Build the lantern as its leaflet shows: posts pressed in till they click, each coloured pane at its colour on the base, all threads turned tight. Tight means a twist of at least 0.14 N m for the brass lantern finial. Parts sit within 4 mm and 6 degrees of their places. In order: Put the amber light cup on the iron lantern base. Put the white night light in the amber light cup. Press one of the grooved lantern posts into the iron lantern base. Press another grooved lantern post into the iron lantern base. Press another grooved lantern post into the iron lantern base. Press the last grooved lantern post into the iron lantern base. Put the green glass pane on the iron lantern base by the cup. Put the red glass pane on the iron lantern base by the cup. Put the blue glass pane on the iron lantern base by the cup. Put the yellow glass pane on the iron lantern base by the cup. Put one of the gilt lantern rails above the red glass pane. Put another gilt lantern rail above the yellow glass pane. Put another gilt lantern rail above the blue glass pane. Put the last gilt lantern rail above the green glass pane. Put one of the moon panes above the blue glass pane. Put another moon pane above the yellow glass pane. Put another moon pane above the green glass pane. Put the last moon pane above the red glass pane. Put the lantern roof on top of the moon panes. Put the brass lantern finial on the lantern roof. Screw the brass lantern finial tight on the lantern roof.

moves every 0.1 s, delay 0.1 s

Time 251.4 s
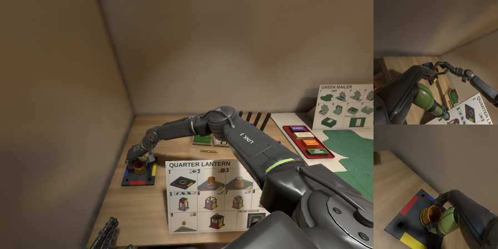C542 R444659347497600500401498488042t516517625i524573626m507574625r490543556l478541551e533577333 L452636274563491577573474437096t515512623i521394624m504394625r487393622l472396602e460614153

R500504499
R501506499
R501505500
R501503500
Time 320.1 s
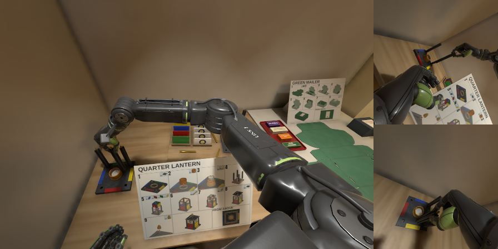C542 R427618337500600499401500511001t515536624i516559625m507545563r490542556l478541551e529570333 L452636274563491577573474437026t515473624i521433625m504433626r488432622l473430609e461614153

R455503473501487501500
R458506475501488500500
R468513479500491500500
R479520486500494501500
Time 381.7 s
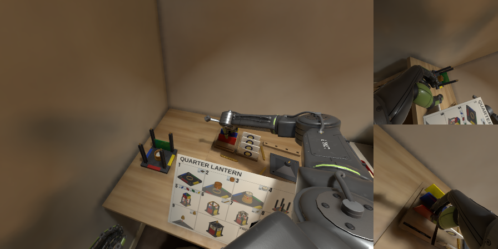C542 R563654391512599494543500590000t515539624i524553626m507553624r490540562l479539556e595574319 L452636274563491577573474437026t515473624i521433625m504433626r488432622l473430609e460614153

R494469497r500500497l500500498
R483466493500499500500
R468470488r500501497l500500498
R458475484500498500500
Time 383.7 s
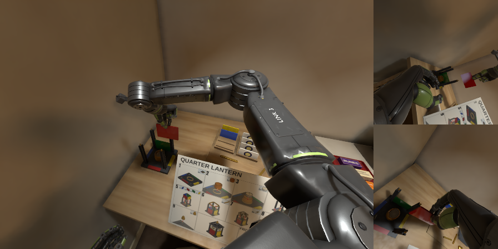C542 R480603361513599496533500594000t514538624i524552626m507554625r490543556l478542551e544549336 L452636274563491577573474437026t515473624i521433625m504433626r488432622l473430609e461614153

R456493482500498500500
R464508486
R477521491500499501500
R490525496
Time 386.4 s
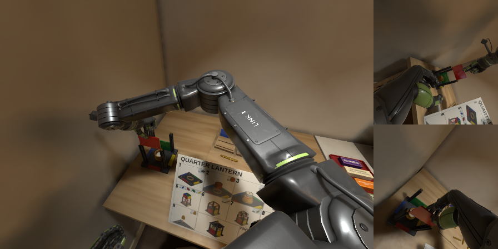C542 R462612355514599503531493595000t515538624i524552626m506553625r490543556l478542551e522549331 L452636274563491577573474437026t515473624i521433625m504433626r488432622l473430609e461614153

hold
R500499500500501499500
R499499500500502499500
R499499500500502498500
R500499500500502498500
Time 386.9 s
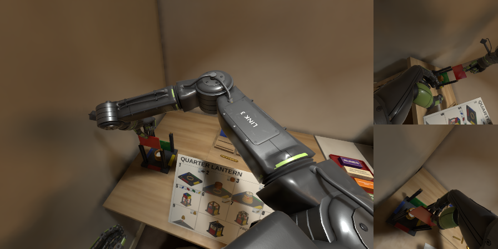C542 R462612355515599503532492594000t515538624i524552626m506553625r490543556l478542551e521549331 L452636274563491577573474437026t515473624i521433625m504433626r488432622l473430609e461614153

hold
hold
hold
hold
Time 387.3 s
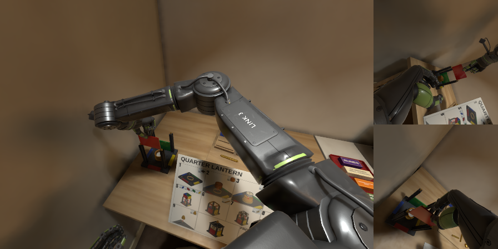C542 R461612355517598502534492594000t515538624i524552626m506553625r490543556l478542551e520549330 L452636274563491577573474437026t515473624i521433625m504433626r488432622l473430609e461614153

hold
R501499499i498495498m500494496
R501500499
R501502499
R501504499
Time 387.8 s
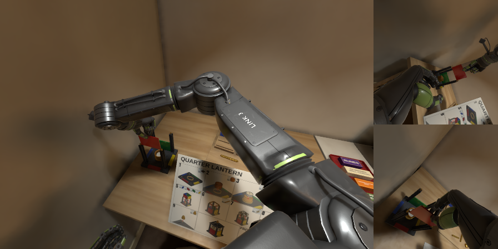C542 R461613355517598502534492594000t515538624i524552626m507553624r490543556l478542551e520549330 L452636274563491577573474437026t515473624i521433625m504433626r488432622l473430609e461614153

R501505499
R501505499
hold
hold
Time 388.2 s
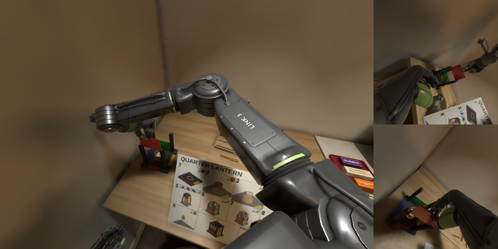C542 R462615355517598502534492594000t515538624i524553626m507553624r490543556l478542551e520551330 L452636274563491577573474437026t515473624i521433625m504433626r488432622l473430609e461614153

hold
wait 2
R501507500
R501516500
R501525499
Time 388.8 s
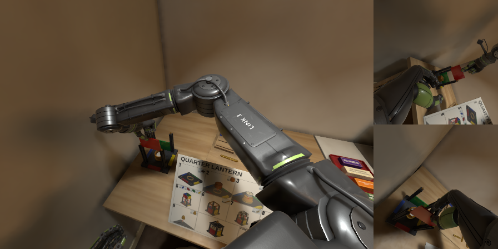C542 R461616355517599502534492594000t515538624i524553626m507553624r490543556l478542551e519552330 L452636274563491577573474437026t515473624i521433625m504433626r488432622l473430609e461614153

R501531499
R501535500
R501535500e494518497
R501535499
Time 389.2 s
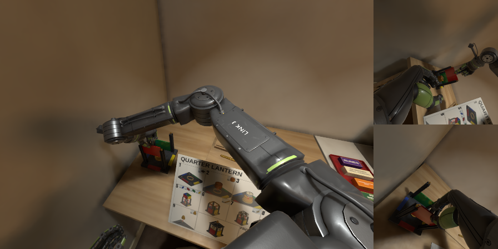C542 R461628355517598502534492594000t515538624i524553626m507553624r490543556l478542551e518560330 L452636274563491577573474437026t515473624i521433625m504433626r488432622l473430609e461614153

R501533499
R501529499
R501522500
R501516500
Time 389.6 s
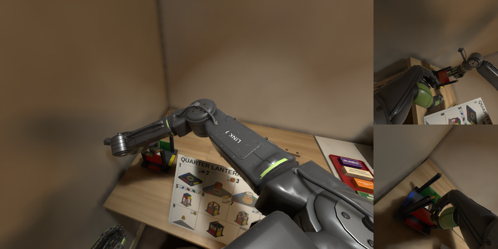C542 R462645355517598502534492594000t515538624i524553626m507553624r490543556l478542551e516569328 L452637274563491577573474437026t515473624i521433625m504433626r488432622l473430609e461614153

R501511499
R501505499
hold
hold
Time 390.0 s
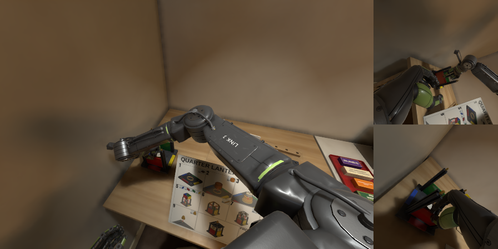C542 R462651355517598502534492594000t514538624i523552626m507553624r490543556l478542551e515573327 L452637274563491577573474437026t515473624i521433625m504433626r488432622l473430609e461614154

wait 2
Rt501506498i500497499m499496498
Rt500499500i500499500m500499500
Rt500498500i500502500m500502500
Rt500496500i499505500m501504500
Rt500491500i501512500m500510500r500499502l500499501
Rt501491500i500512499m500510500r500496504l501497503
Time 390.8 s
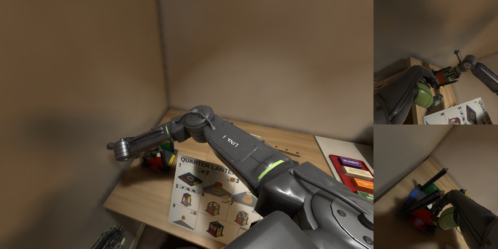C542 R462651355517599502534492594004t514536624i524554626m507555624r490543556l478542551e515573327 L452637274563491577573474437026t515473624i521433625m504433626r488432622l473430609e461614154

Rt501495500i500508500m499507501r500499505l500499504
Ri500502500r500499503l501498504
R501494500r500501505l501499506
R501486500i500499500
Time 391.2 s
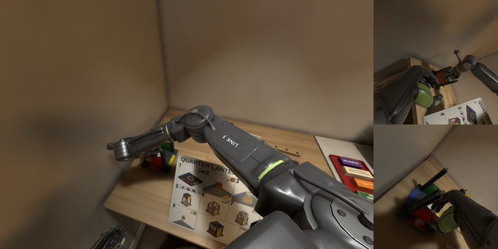C542 R462651355517599502534492594022t515528624i524565625m506564625r490541560l478540554e515573327 L452637274563491577573474437026t515473624i521433625m504433626r488432622l473430609e461614154

R501476500e502483504
R500467499r500500502e504477505
R501458499e507475506
R501451499r500499501e508472505 Le500500500
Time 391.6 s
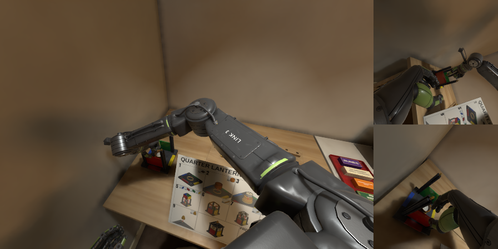C542 R461642355517599503534492594021t515529624i524565626m506565625r490541564l479539559e516566329 L452636274563491577573474437026t515473624i521433625m504433626r488432622l473430609e461614153

R507453502r500499501e511472505
R517461508499501500500
R530479513
R541495518499501501500
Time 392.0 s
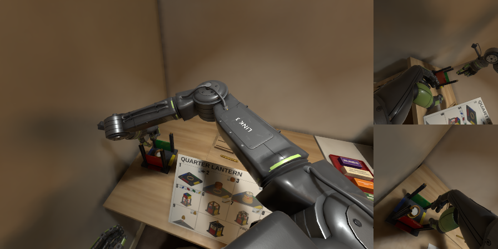C542 R465622356517599502534492594021t515529624i524565626m506565625r490540566l479539559e522554332 L452636274563491577573474437026t515473624i521433625m504433626r488432622l473430609e461614154

R547506521e544499511
R549509521499501501500e544499508
R549509521499502501500e544499505
R549509520e544500502
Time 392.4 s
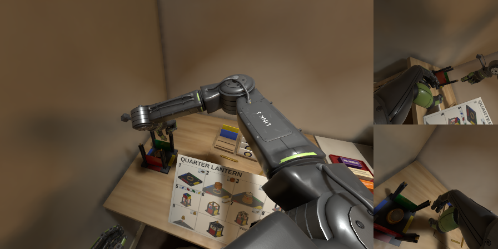C542 R481623363516599501535494593021t515529624i524565626m506565625r490540566l479539559e541553336 L452636274563491577573474437026t515473624i521433625m504433626r488432622l473430609e461614153

R547508520500501500500
R547508520499501500500
R548509521499501500500
R548509521499501500500e536501494
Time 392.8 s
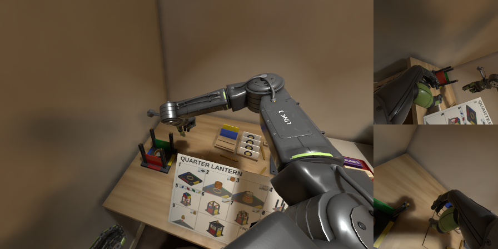C542 R505627374515599499537495593021t515529624i524565626m506565625r490540566l479539559e559553336 L452635274563491577573474437026t515473624i521433625m504433626r488432622l473430609e460614153

R547508521499502500500
R547508521
R548509520500501501500
R548508520500501501500e529503489
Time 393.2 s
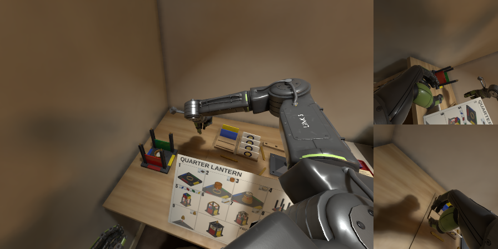C542 R523631381515599497539497592021t515529624i524565626m506565625r490540566l479539559e575555332 L452636274563491577573474437026t515473624i521433625m504433626r488432622l473430609e461614153

R547508521500501500500e525502489
R547508521499501500500e520504491
R546509520499502500500e519503490
R546508520
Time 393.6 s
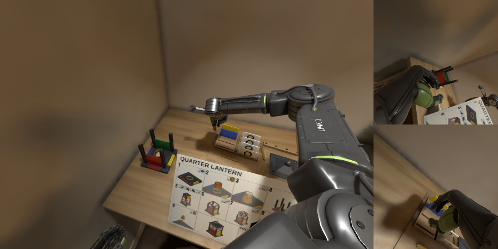C542 R547636392513599495541499591021t515529624i524565626m506565625r490540566l479539559e586556327 L452636274563491577573474437026t515473624i521433625m504433626r488432622l473430609e460614153

R541509518500501501500
R534510515500501501500
R523512509
R510513504
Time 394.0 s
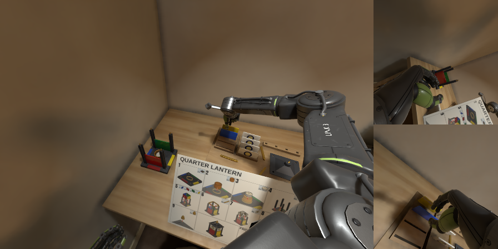C542 R565641399512599494542500591021t515529624i524565626m506565625r490540566l479539559e591559324 L452636274563491577573474437026t515473624i521433625m504433626r488432622l473430609e460614153

R503510501
R500504500
hold
hold
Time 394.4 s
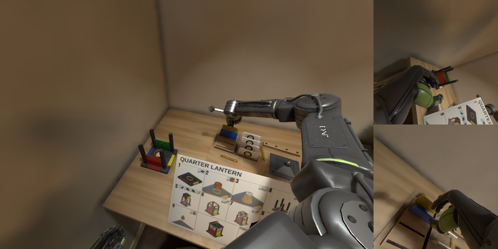C542 R569645401512599494543500590021t515529624i524565626m506565625r490540566l479539559e591561324 L452636274563491577573474437026t515473624i521433625m504433626r488432622l473430609e460614153

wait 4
R497498499
hold
hold
hold
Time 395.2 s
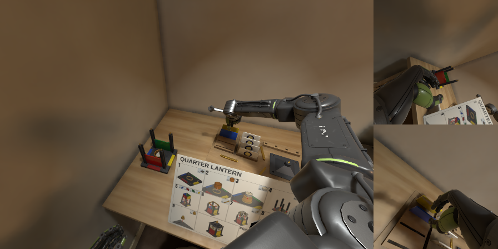C542 R568645401512599494543500590021t515529624i524565626m506565625r490540566l479539559e590561324 L452636274563491577573474437026t515473624i521433625m504433626r488432622l473430609e460614153

R500504500
R500510500499501500500
R500515500
R500516499
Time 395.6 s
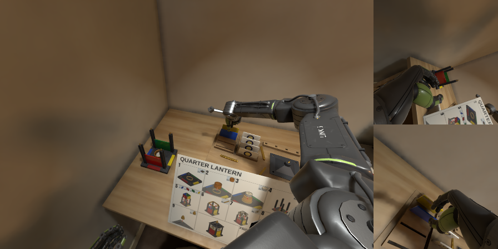C542 R568648401512599494543501590021t515529624i524565626m506565625r490540566l479539559e589562325 L452636274563491577573474437026t515473624i521433625m504433626r488432622l473430609e460614153

R500513499e494503503
R499509499
R500504500
R500501499
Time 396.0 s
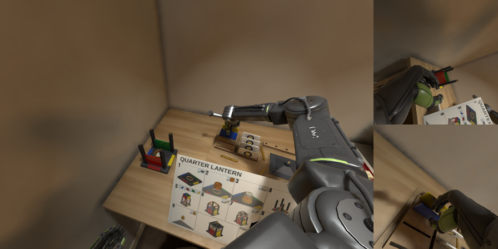C542 R568654401512599493543501590021t515529624i524565626m506565625r490540566l479539559e587565326 L452636274563491577573474437026t515473624i521433625m504433626r488432622l473430609e460614153

hold
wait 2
Rt500504500i500495500m500495500
hold
Ri500494500m500495500
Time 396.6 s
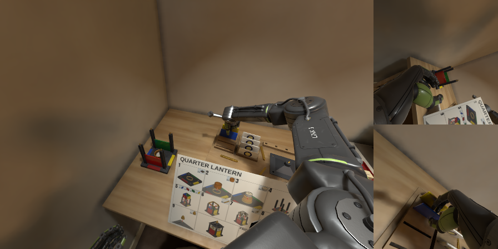C542 R568654401512599493543501590017t515530624i524562626m506563625r490540566l479539559e587565326 L452636274563491577573474437026t515473624i521433625m504433626r488432622l473430609e460614153

Rt500503500i500494500m500495500
Rt500503500i500494500m500495500
Rt499503501i500494500m500495500
Rt499504501i500494500m500495500
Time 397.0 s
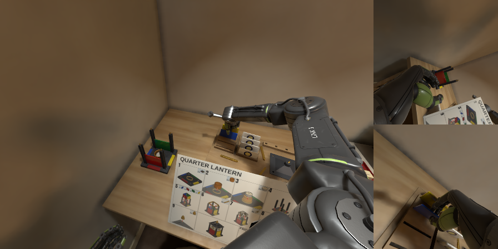C542 R568654401512599493543501590007t516534624i524555626m506556626r490540566l479539559e587565326 L452636274563491577573474437026t515473624i521433625m504433626r488432622l473430609e460614153

Rt500504500m500495500
Rt500507499i500497499
Rt501506498i499496498m500498499
Rt501512496i498494497m500497497r500500498l500501498
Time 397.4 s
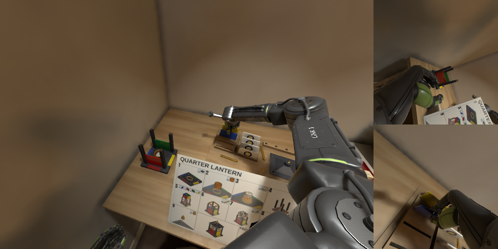C542 R568654401512599493543501590001t515536625i524551626m506552626r490540566l479539559e587565326 L452636274563491577573474437026t515473624i521433625m504433626r488432622l473430609e460614153

Rt502517494i498493497m499495496r500500497l500500497
R499494499t502518494l501500497
R499486499r500500497l501500497
R497475499t502517494r500500497
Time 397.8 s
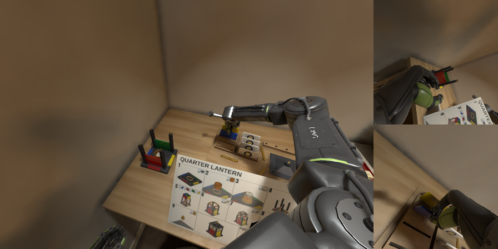C542 R568653401512599493544501590000t515536625i524550626m505551624r490540563l479539556e587565326 L452636274563491577573474437026t515473624i521433625m504433626r488432622l473430609e460614153

R496466498500498500500l500500498
R487462496500494500500i498495498r500500497l500500498
R475463492500490500500
R464468489500485499500r500501497l500501498e503487498
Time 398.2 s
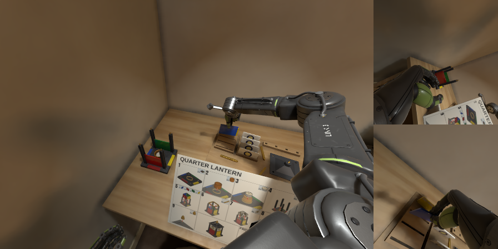C542 R564639400513599494538501593000t514537625i523549625m505552625r490540560l479539554e591560324 L452636274563491577573474437026t515473624i521433625m504433626r488432622l473430609e460614153

R459476488500483499500e499488500
R455481487500482500500e496491502
R456483487500482500500r499501498l500501499e496494502
R457482487500482500500e494493503
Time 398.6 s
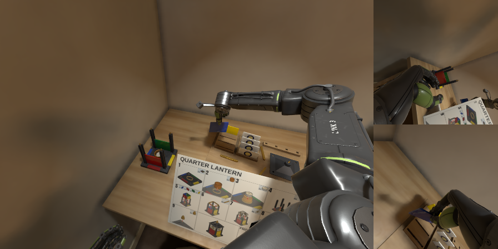C542 R546629395514599498513500599000t514537625i523549625m505552625r490541558l479540552e591555324 L452636274563491577573474437026t515473624i521433625m504433626r488432622l473430609e460614153

R456482487500482501500e492492504
R456482487500481501500i499496498r500502499l500501499e490492505
R457482487500481500500
R456482487500482500500
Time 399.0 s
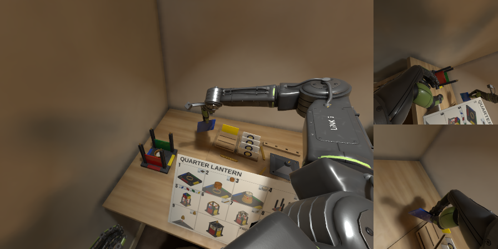C542 R527622390514599502485500599000t514537625i523549625m505552625r490542556l478542551e588551325 L452636274563491577573474437026t515473624i521433625m504433626r488432622l473430609e460614153

R456483487500482500500
R457482487500482500500
R457482486500482500500e483490506
R457482486500482501500e481489506
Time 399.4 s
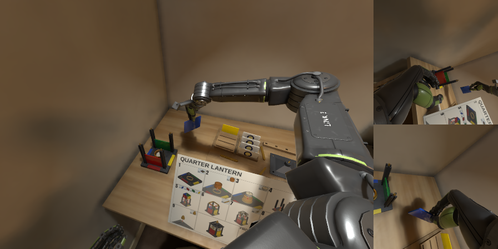C542 R511616386513599505461500592000t514537625i523549625m505552625r490543556l478542551e582549328 L452636274563491577573474437026t515473624i521433625m504433626r488432622l473430609e460614153

R457482487500482500500e480491506
R457482487500482500500e478492506
R457482487500482500500e478492505
R457482487500482501500e476493505
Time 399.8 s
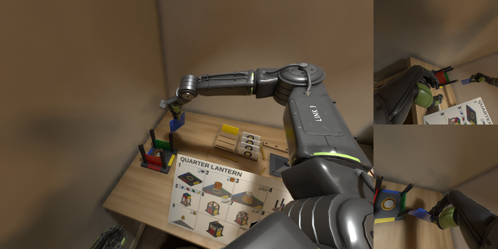C542 R492608381511599509438500578000t514537625i523549625m505552625r490543556l478542551e572544331 L452636274563491577573474437026t515473624i521433625m504433626r488432622l473430609e461614153

R457482487500482501500
R458482487500482500500
R458483487500482500500
R458489488501482500500
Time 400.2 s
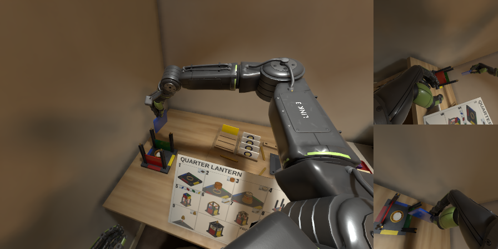C542 R470600375508599511416500555000t514537625i523549625m505552625r490543556l478542551e561542334 L452636274563491577573474437026t515473624i521433625m504433626r488432622l473430609e461614153

R459499487501482501500
R466512489500485501500e474510502
R478523493500491500500
R490526496500496500500
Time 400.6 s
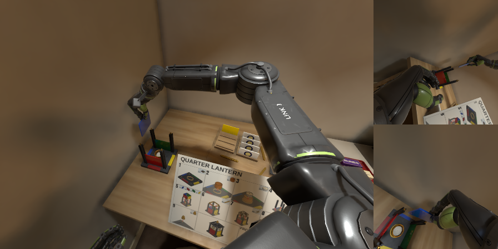C542 R454602371505599513406500533000t514537625i523549625m505552625r490543556l478542551e548545335 L452636274563491577573474437026t515473624i521433625m504433626r488432622l473430609e461614153

R498521498500498501500
R500512499
hold
hold
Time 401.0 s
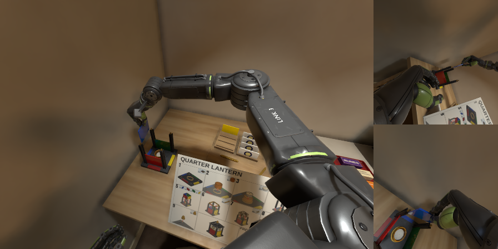C542 R452611370504599513405500531000t514537625i523549625m505552625r490543556l478542551e545550336 L452636274563491577573474437026t515473624i521433625m504433626r488432622l473430609e461614153

hold
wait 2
Rt504517493m500495498
R501499499
R502499499
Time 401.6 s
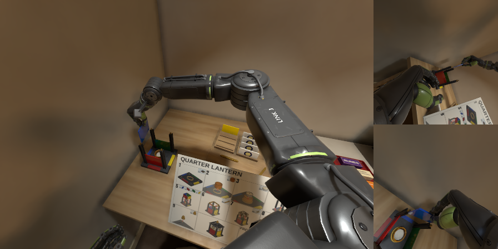C542 R452611371504599513405500531000t514537625i523549625m505552625r490543556l478542551e546550336 L452636274563491577573474437026t515473624i521433625m504433626r488432622l473430609e461614153

hold
hold
hold
R501499499501502500500
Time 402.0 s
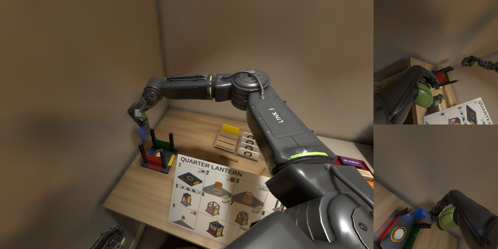C542 R453611371504599513405500531000t514537624i523549625m506553625r490543556l478542551e546550336 L452636274563491577573474437026t515473624i521433625m504433626r488432622l473430609e461614153

R500499499502505501500
R500499499503507502500
R500499500503508502500
R500499500503507502500
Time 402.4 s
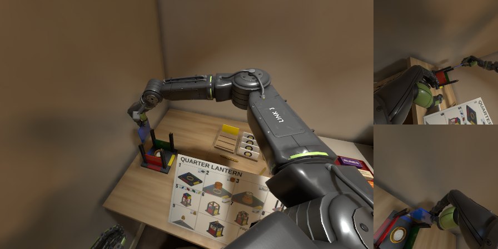C542 R453611371503599515407497537000t514537624i523549625m506553625r490543556l478542551e546549336 L452636274563491577573474437026t515473624i521433625m504433626r488432622l473430609e461614153

R500500500502506501500
R500502499501504501500e499496499
R500504499501502501500
R501502499501501500500
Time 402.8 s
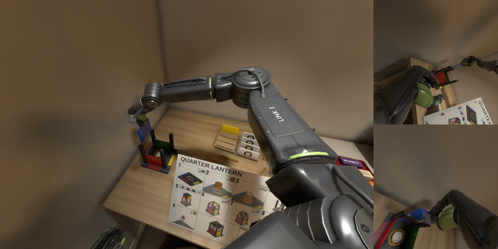C542 R453612371503598518411494545000t514537624i523549625m506553625r490543556l478542551e546548336 L452636274563491577573474437026t515473624i521433625m504433626r488432622l473430609e461614153

R501500499
hold
hold
hold
R500499499501500501500t504517494i499497499m500494497
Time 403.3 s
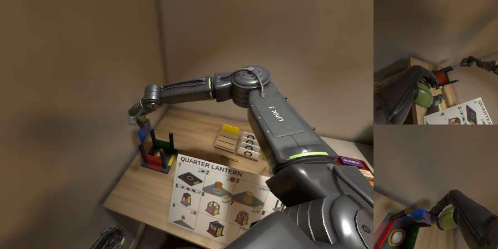C542 R453613371503598519411494546000t514537624i523549625m506553625r490543556l478542551e546548336 L452636274563491577573474437026t515473624i521433625m504433626r488432622l473430609e461614153

R500499499501500502500
R500499499501500502500
R500498499501500502500
hold
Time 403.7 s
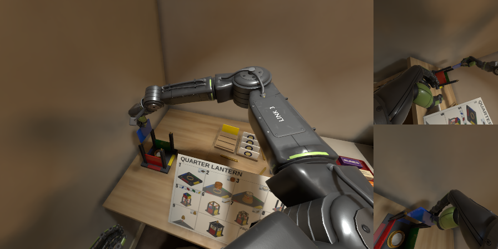C542 R452613371501598520411492546000t514537624i523550626m506553625r490543556l478542551e546548336 L452636274563491577573474437026t515473624i521433625m504433626r488432622l473430609e461614153

hold
hold
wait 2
R501499499500499501500
R501499499500498502500
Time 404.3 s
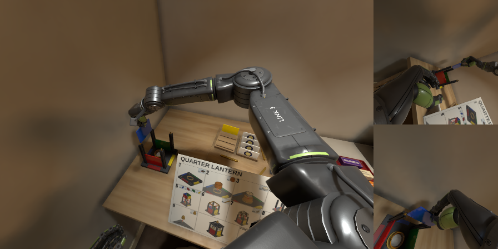C542 R452613371500598520412490546000t514537624i523550626m506553625r490543556l478542551e547548336 L452636274563491577573474437026t515473624i521433625m504433626r488432622l473430609e461614153

R502499499500497502500
R502498499501497502500
R501498499501497502500
R500499499500497501500
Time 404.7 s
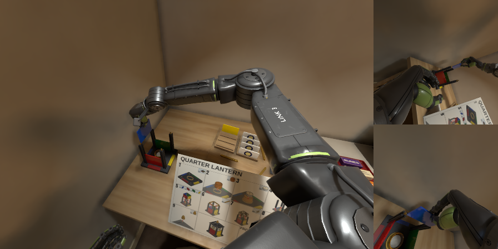C542 R453613371496598521410488542000t514537624i523550626m506553625r490543556l478542551e549549336 L452636274563491577573474437026t515473624i521433625m504433626r488432622l473430609e461614153

hold
hold
R501498499
hold
hold
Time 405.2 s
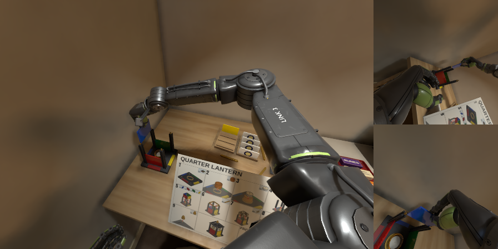C542 R453613371495598521409487540000t514537624i523550626m506553625r490543556l478542551e550550336 L452636274563491577573474437026t515473624i521433625m504433626r488432622l473430609e461614153

hold
R500499499501499501500
hold
R501502498
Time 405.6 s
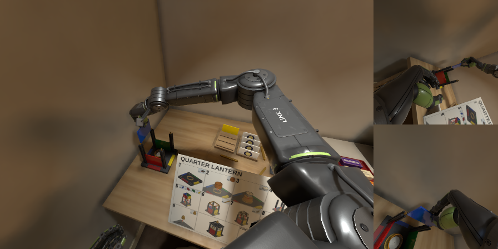C542 R453613371494598521409486539000t514537624i523550626m506553625r490543556l478542551e550550336 L452636274563491577573474437026t515473624i521433625m504433626r488432622l473430609e461614153

R501504498
R501505499
R500504500
R500502499
